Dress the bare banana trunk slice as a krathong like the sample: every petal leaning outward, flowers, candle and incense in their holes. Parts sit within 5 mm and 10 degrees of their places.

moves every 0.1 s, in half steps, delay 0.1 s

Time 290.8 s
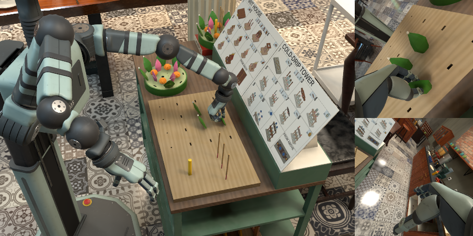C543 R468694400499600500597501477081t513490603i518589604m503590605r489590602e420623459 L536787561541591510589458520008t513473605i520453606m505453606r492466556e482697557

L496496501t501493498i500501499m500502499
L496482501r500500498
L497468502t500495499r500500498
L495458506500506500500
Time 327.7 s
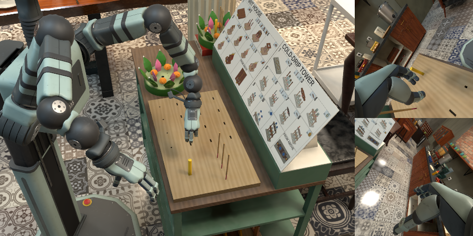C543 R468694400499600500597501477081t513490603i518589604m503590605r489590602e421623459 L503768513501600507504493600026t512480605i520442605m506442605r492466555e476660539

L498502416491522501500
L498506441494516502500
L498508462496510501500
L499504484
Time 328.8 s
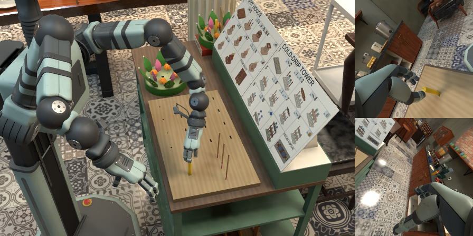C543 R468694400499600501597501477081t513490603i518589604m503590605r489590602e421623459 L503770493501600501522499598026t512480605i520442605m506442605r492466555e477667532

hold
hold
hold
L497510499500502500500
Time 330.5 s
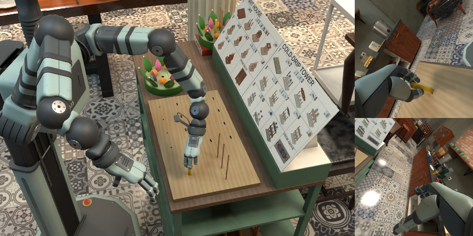C543 R468694400499600501597501477081t513490603i518589604m503590605r489590602e421623459 L503780493500600501523499597012t513473605i520448605m505448605r492466556e479676532

Lt500495500i500505500m500505500
Lt500500499i500506500m500500499
Lt500496498i500501499m500502498r500500499
L498492501m500501499r500500498
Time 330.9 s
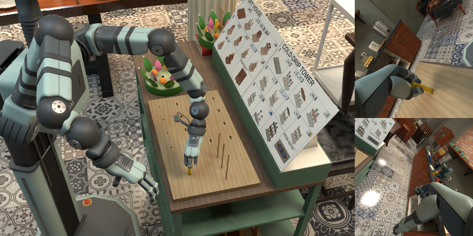C543 R468694400499600501597501477081t513490603i518589604m503590605r489590602e421623459 L503780493501600501523499597008t513472605i520452606m505451606r492466556e479676532

L498478501t501494499
L497460509t501496499r500500498
L493448525
L488450552
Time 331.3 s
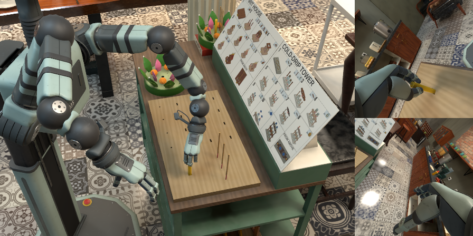C543 R468694400499600501597501477081t513490603i518589604m503590605r489590602e421623459 L503775495501600501523499597007t513470605i520451605m505450606r492466553e478669533

L481460581
L477470604
L476474609
L476474609
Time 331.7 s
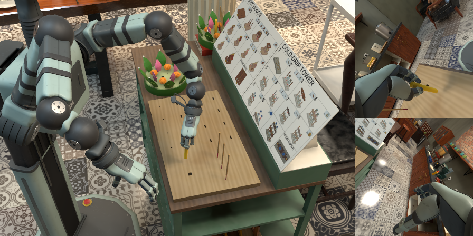C543 R468694400499600501597501477081t513490603i518589604m503590605r489590602e421623459 L500768509501600501523499597007t513470604i520451605m505450606r492466553e477662539

L476474606
L476476606
L476476606
L475476608e494488551
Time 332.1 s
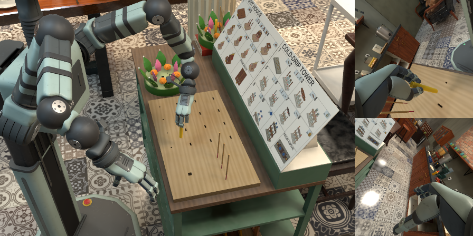C543 R468694400499600501597501477081t513490603i518589604m503590605r489590602e421623459 L494762535501600500523499597007t513470604i520451605m505450606r492466553e476655553

L475476608
L476476606
L478476605
L476476606
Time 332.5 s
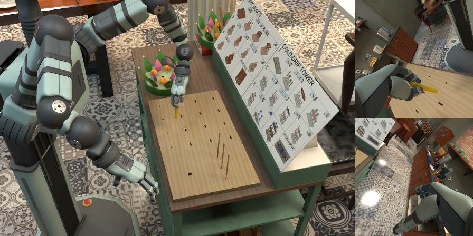C543 R468694400499600501597501477081t513490603i518589604m503590605r489590602e421623459 L490757557500600500523500597007t513470604i520451605m505450606r492466553e473653565

L476476606
L476476606
L476476606
L475476605
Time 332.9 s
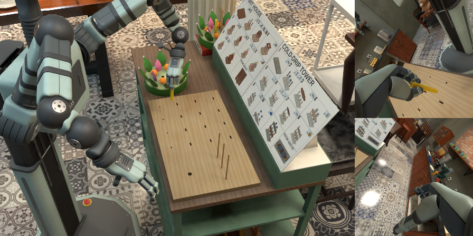C543 R468693400499600500597501477081t513490603i518589604m503590605r489590602e421623459 L485752580500600500523500597007t513470604i520451605m505450606r492466553e469652579

L475474605
L475474605e457506578
L476476606e446508584
L476478606e440518583
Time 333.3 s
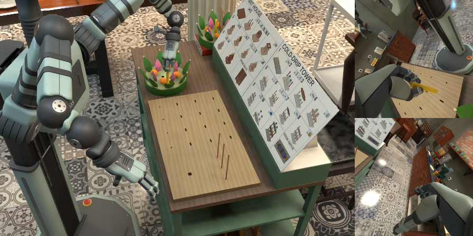C543 R468693400499600500597501477081t513490603i518589604m503590605r489590602e421623459 L481748600500600500523500597007t513470604i520451605m505450606r492466553e463653591

L475480605t499497500i499502500m500503499
L477492604
L479512602
L481540591
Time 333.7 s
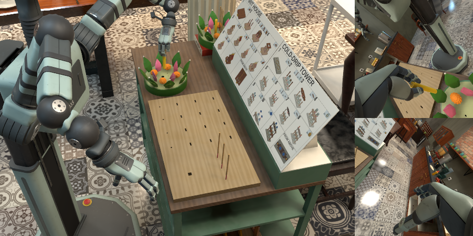C543 R468693400499600501597501477081t513490603i518589604m503590605r489590602e421623458 L475745625500600500523500597007t513471605i520451606m505451605r492466553e446664613

L482568573
L486582551
L491584528
L494570512
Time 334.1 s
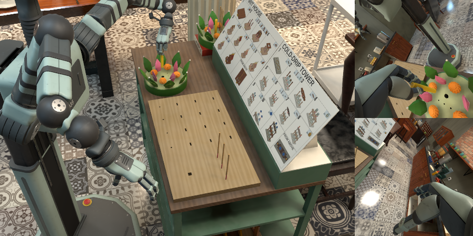C543 R468693400499600500597501477081t513490603i518589604m503590605r489590602e421623458 L472759639499600500523500597007t513471605i520451606m505451605r492466553e441682619

L497552502
L497530499
L497512499
hold
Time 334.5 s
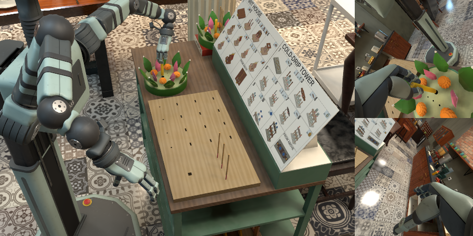C543 R468694400499600500597501477081t513490603i518589604m503590605r489590602e421623458 L472769640499600500523500597007t513471605i520451606m505451605r492466553e442686619

hold
hold
hold
L497496495
L497496492
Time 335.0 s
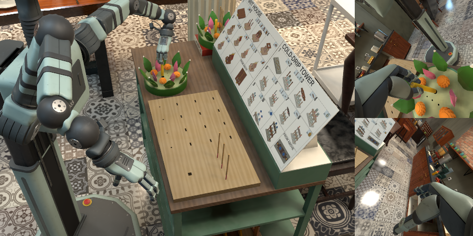C543 R468693400499600500597501477081t513490603i518589604m503590605r489590602e421623458 L472770640500600500523500597007t513471605i520451606m505451605r492466553e442686619

hold
hold
hold
L497500499
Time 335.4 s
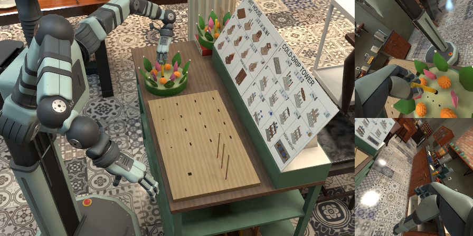C543 R468693400499600500597501477081t513490603i518589604m503590605r489590602e421623458 L472769639500600500523500597007t513471605i520451606m505451605r492466553e442686619

L498502501
L497504499
L499506498
L498506497
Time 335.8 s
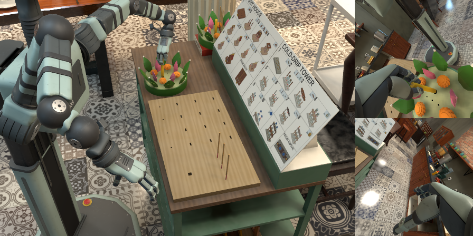C543 R468693400499600500597501477081t513490603i518589604m503590605r489590602e421623458 L473771640500600500523500597007t513471605i520451606m505451605r492466553e442687619

L496504498
L496502498
L499502498
hold
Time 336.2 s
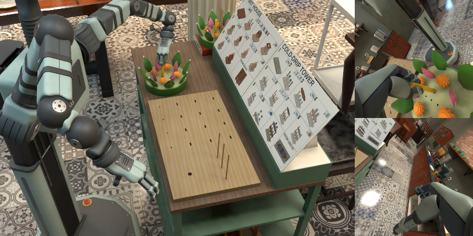C543 R468693400499600500597501477081t513490603i518589604m503590605r489590602e421623458 L472772640500600500523500597007t513471605i520451606m505451605r492466553e442687619

hold
L496496498t500496498m500501499
hold
hold
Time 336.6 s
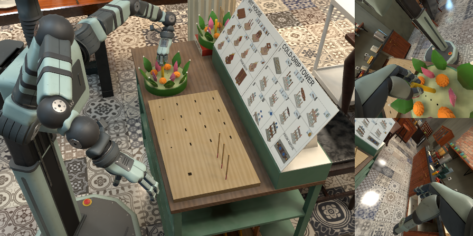C543 R468693400499600500597501477081t513490603i518589604m503590605r489590602e421623458 L472772640500600500523500597007t513471605i520451606m505451605r492466553e442687619

L498502497
L498506497
L496508498
L496510498
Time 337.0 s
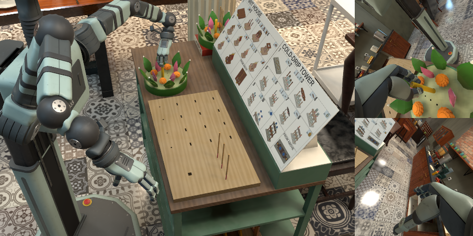C543 R468693400499600500597501477081t513490603i518589604m503590605r489590602e421623458 L472773640500600500523500597007t513471604i520451606m505451605r492466553e443688619

L496508498
L496506498
L496504498
L498502497t500497500m500501500
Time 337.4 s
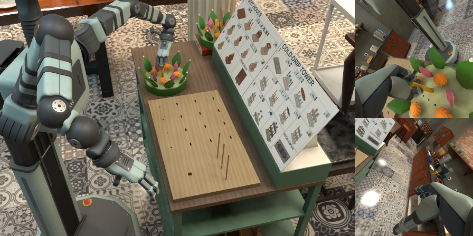C543 R468693400499600500597501477081t513490603i518589604m503590605r489590602e421623458 L472776640500600500523500597007t513471604i520451606m505451605r492466553e443689619

Lt500499500i500501500
Lt500501500i500499500m500499500
hold
Lt500501500i500498500m500499500
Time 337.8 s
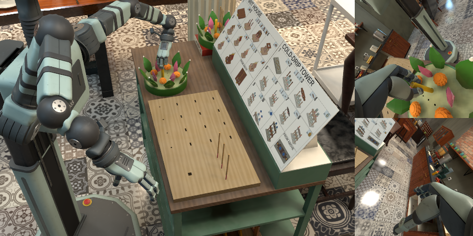C543 R468693400499600500597501477081t513490603i518589604m503590605r489590602e421623458 L472776640500600500523500597009t512472605i520450606m505450605r492466553e443689619

Lt500501500m500498500
Lt500503500i500497500m500497500
Lt500507500i500493500m500493500r500500501
Lt500507500i500492500m500493500r500500502
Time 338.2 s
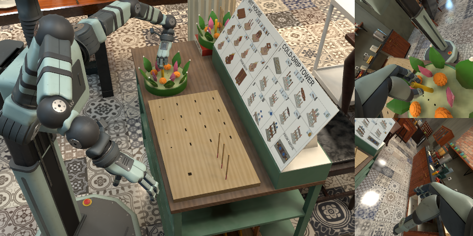C543 R468693400499600500597501477081t513490603i518589604m503590605r489590602e421623458 L472776640500600500523500597015t512475605i520447606m505446605r492466553e443689619

hold
Li500497500
Lr500500501
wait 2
L496494498
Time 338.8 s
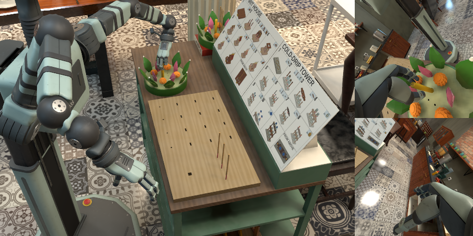C543 R468693400499600500597501477081t513490603i518589604m503590605r489590602e421623458 L472776640500600500523500597026t512480605i520441606m505441605r492466555e443689619

L496478498
L498456497t500499500i500501500m500501500
L504434488
L508422473500498500500
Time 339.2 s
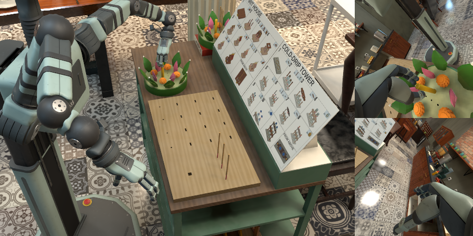C543 R468693400499600500597501477081t513490603i518589604m503590605r489590602e421623458 L473768639500600500523500597025t512479605i520442606m505442605r492466555e442685619

L519434443500494500500
L530456416500492500500
L535478400500492500500e558430447
L538490396500492500500
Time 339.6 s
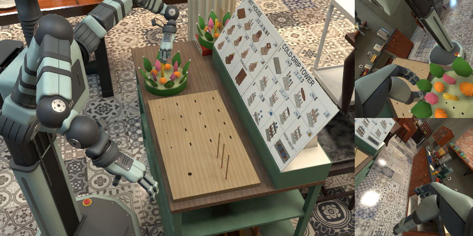C543 R468693400499600500597501477081t513490603i518589604m503590605r489590602e421623458 L479758624500600501518499598024t512479605i520442606m505442605r492466555e451670611

L539494395500494500500
L538494396498494501500
L538494396497492499500
L538494396499492498500
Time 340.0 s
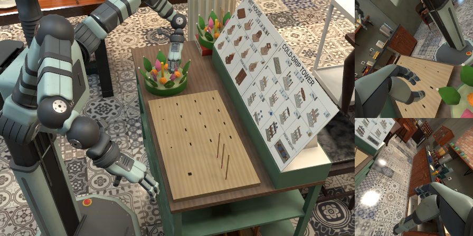C543 R468694400499600500597501477081t513490603i518589604m503590605r489590602e421623459 L488757603500600501513499599024t512479605i520442606m505442605r492466555e461661599

L539494395500492500500
L541494394500492500500
L539494395500492500500
L538494396500494500500
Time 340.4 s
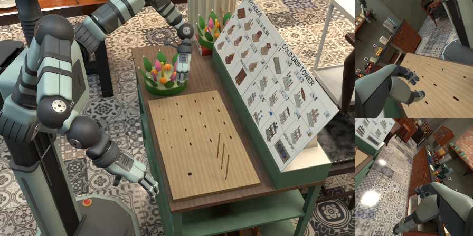C543 R468694400499600500597501477081t513490603i518589604m503590605r489590602e421623459 L497757581500600501507499600024t512479605i520442606m505442605r492466555e467656586

L540494397499494498500
L540494397499492498500
L540494397500492500500
L539494395500492500500
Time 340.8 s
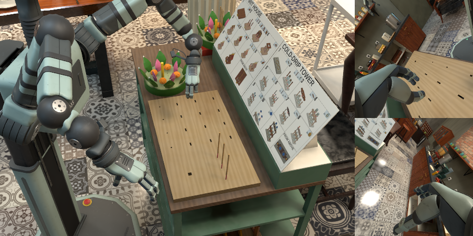C543 R468693400499600500597501477081t513490603i518589604m503590605r489590602e421623459 L505756562500600501502499600024t512479605i520442606m505442605r492466555e470655578

L540494397499492498500
L539494398499492498500
L539496398502492499500
L540494397502494499500
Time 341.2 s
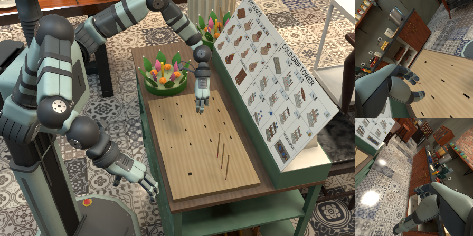C543 R468694400499600500597501477081t513490603i518589604m503590605r489590602e421623459 L515755537500600501496499600024t512479605i520442606m505442605r492466555e474655565

L540494397499494498500
L540494397499492498500
L539496398499492498500
L539494398500492500500
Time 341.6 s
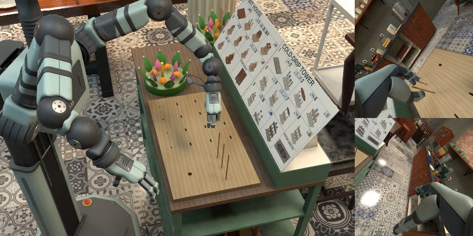C543 R468694400499600500597501477081t513490603i518589604m503590605r489590602e421623459 L523754518500600501492499600024t512479605i520442606m505442605r492466555e477658556

L539494398500492500500
L540494399499492498500
L536498407499494498500
L530500421499494498500
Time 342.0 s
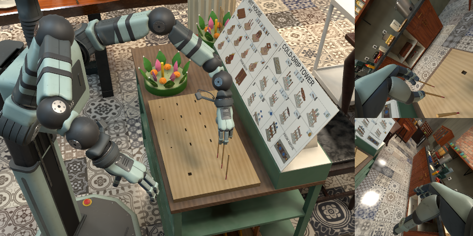C543 R468694400499600500597501477081t513490603i518589604m503590605r489590602e421623459 L532754497500600501486499599024t512479605i520442606m505442605r492466555e479664545

L522504444
L512508465
L504506485500498500500
L499502498
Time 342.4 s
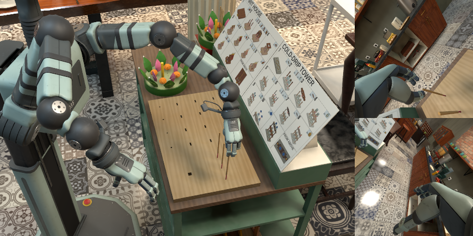C543 R468694400499600501597501477081t513490603i518589604m503590605r489590602e421623459 L536755485500600501484499599024t512479605i520442606m505442605r492466555e480674538

hold
hold
hold
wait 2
L496500505
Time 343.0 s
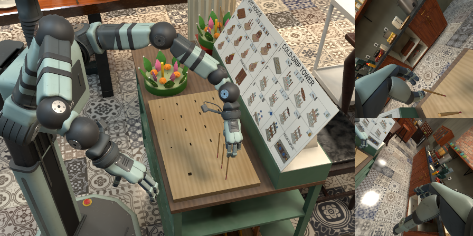C543 R468694400499600501597501477081t513490603i518589604m503590605r489590602e421623459 L536755486500600501483499599024t512479605i520442606m505442605r492466555e480673538

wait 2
L497498502
hold
L498502501
L499516498
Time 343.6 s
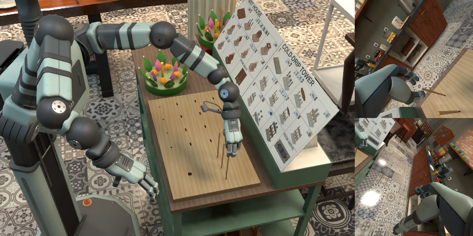C543 R468694400499600501597501477081t513490603i518589604m503590605r489590602e421623459 L536756486500600501483499599024t512479605i520442606m505442605r492466555e480674539

L501530497t500497500i500504500m500503500
L499534498t500498500i500503500m500501500
L498528501t500499500
L496516501t500499500m500501500
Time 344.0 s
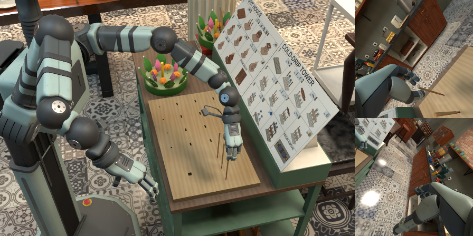C543 R468694400499600501597501477081t513490603i518589604m503590605r489590602e421623459 L537761486500600501483499599020t512477605i520444606m505444605r492466555e481678538

Lm500502500
hold
Lt500497500i500504500m500502500
L498498501t500494500i500507500m500505500
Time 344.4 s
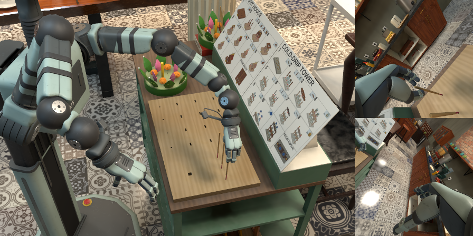C543 R468694400499600501597501477081t513490603i518589604m503590605r489590602e421623459 L537763486500600501483499599019t513477605i520445606m505445605r492466555e481680538

Lm500505500
Lt500495500i500507499m500505500
Lt500495500i500507500m500505500
Lt500495500i500506500m500505500
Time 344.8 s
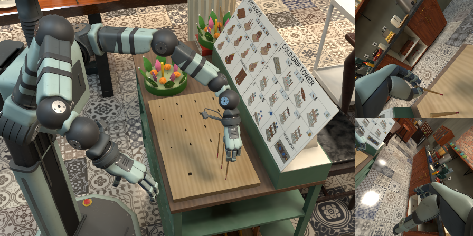C543 R468694400499600501597501477081t513490603i518589604m503590605r489590602e421623459 L537763486500600501483499599006t513471605i520453606m505451605r492466555e481680538

Li500505500m500505500
Lt500498499
L497498502t500498499i500502499m500500499r500500499
L496498508
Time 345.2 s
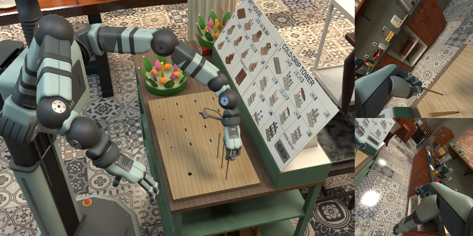C543 R468694400499600500597501477081t513490603i518589604m503590605r489590602e421623459 L537763486500600501483499599000t513468605i520458605m505456606r492466555e481680538

L494496512
L494488509t500498499
L495480503
L498472501
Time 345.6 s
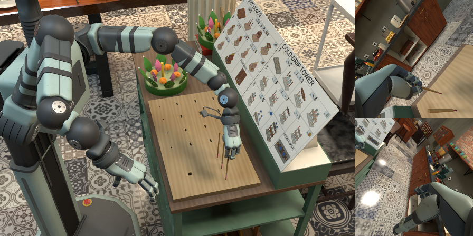C543 R468694400499600501597501477081t513490603i518589604m503590605r489590602e421623459 L536762487500600501483499599000t513467604i520459605m505454605r492466555e481677539

L497466502t500499500
L497458502
L496454501
L497458499
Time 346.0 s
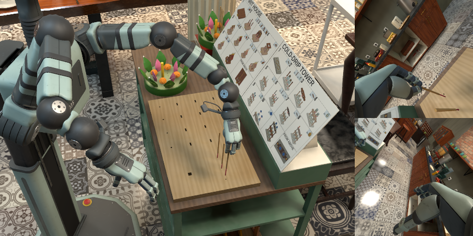C543 R468694400499600501597501477081t513490603i518589604m503590605r489590602e421623459 L536754487500600501483499599000t513467604i520459605m505454605r492466555e480671539

L498468501r500500499
L497484502
hold
hold
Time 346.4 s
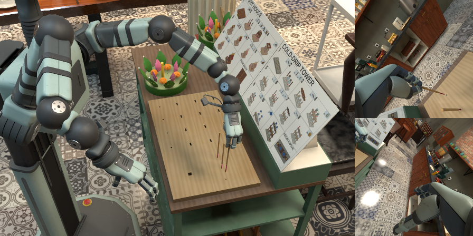C543 R468694400499600501597501477081t513490603i518589604m503590605r489590602e421623459 L536749487500600501483499599000t513467604i520459605m505454605r492466554e479668540

L492492513500496500500
L483484529500492500500
L472480551500486500500
L460482572502480499500e479432539
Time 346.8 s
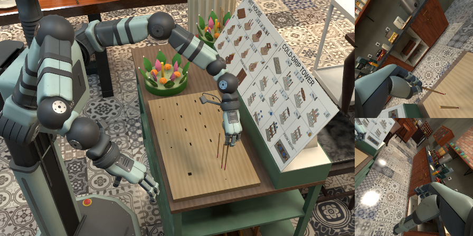C543 R468694400499600501597501477081t513490603i518589604m503590605r489590602e421623459 L535748490500600501480499598000t513467604i520459605m505454605r492466554e478664541

L449482589500476500500
L444482595500472500500
L442482599500470500500
L441484597500472500500
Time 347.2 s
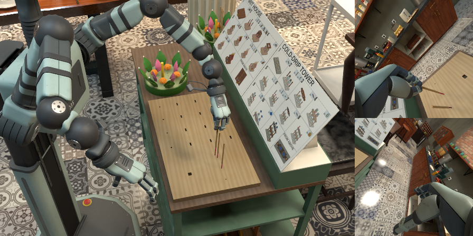C543 R468693400499600501597501477081t513490603i518589604m503590605r489590602e421623459 L524744510501600501461500592000t513467604i520459605m505454605r492466554e470645553

L441484597500472500500
L442484599500470500500
L443484600500470500500
L446486601500472500500
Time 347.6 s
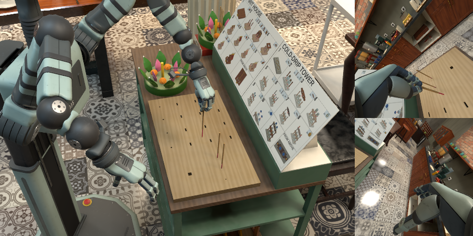C543 R468694400499600501597501477081t513490603i518589604m503590605r489590602e421623459 L512741530501600500442501582000t513467604i520459605m505454605r492466554e460635565

L449484601501472502500
L450484603501470502500
L451484602500470500500
L454484602500470500500e449482543
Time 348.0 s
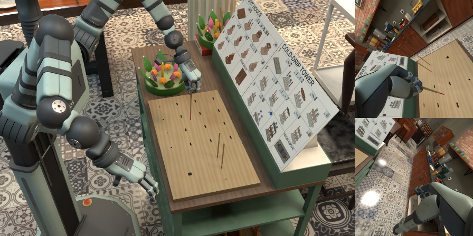C543 R468694400499600501597501477081t513490603i518589604m503590605r489590602e421623459 L502738552501600500426501567000t513467604i520459605m505454605r492466554e449630577

L458484604500472500500e463482516
L459486606500472500500e482484491
L461486605503470501500e496490481
L466484606503470501500e507496483
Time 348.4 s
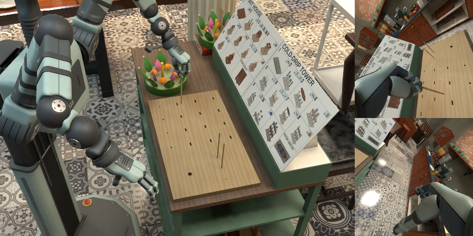C543 R468693400499600500597501477081t513490603i518589604m503590605r489590602e421623459 L494735571501600500415501553000t513467604i520459605m505454605r492466554e443627579

L468484608500470500500e518506490
L469484609500470500500e522514500
L470484611500470500500e511514516
L473484611502470499500e510516525
